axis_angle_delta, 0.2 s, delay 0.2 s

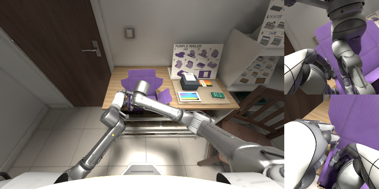R 541 78 859, -32 29 -90, 94 2 -33, 63, tips 12 11 134, 25 90 135, 7 91 135, -12 91 131. L 588 113 889, 61 -19 -77, -77 7 -63, 25, tips 15 -28 134, 24 -64 133, 6 -73 136, -11 -74 131. Base. Head 0 50. Camera 131 1 1471, 64 0 -77, 0 -100 0

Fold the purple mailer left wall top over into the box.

right position: 0.0 0.0 0.0; gripper: 6.2; thumb: 0.0 0.0 0.0; index: 0.1 0.0 0.0; middle: 0.0 0.0 0.0; ring: 0.0 0.0 0.0
left position: 0.0 0.1 0.1; rotation: 0.50 0.86 0.10 0.4; gripper: 3.2; thumb: 0.0 0.3 0.0; index: 0.0 -0.9 0.2; middle: 0.0 -0.3 0.0; ring: 0.0 -0.2 0.0
base: 0.0 0.0 0.0
head: 0.1 -0.1
